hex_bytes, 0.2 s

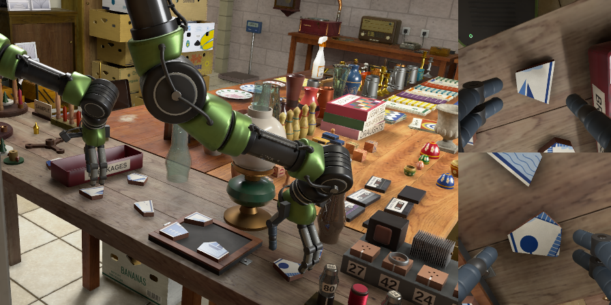R 179 555 911, 0 100 0, 64 0 -76, 80, tips 0 -49 146, 12 48 147, -12 48 147. L -316 534 1206, 0 100 0, -47 0 88, 67, tips 0 43 146, 12 -41 147, -12 -41 147. Base. Camera 1380, 3 34 94, 100 -9 0

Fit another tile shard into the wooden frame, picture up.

8067FF88F7F58017FF67C8008158008007E38008007E3800800800800800800800776800800800800800800800800800800800800
